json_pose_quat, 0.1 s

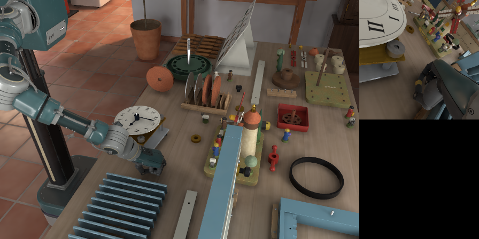R 597 -321 809, 0 0 -100, 85 53 0, 2, tips 17 34 106, 18 58 107, 7 43 66, -10 41 58, -21 40 53. Base. Camera 888 -1004 1622, -21 76 -62, 97 25 -2
{"arm": {"position": [0.597, -0.321, 0.809], "rotation": [0.002, 0.486, 0.874, -0.001], "gripper": 0.002, "thumb": [0.017, 0.034, 0.106], "index": [0.018, 0.058, 0.107], "middle": [0.007, 0.043, 0.066], "ring": [-0.010, 0.041, 0.058], "little": [-0.021, 0.040, 0.053]}, "base": [0.000, 0.000, 0.000]}

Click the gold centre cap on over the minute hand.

{"arm": {"position": [0.595, -0.318, 0.839], "gripper": 0.001, "thumb": [0.018, 0.038, 0.104], "index": [0.019, 0.053, 0.105], "middle": [0.007, 0.043, 0.064], "ring": [-0.010, 0.041, 0.057], "little": [-0.021, 0.041, 0.053]}}
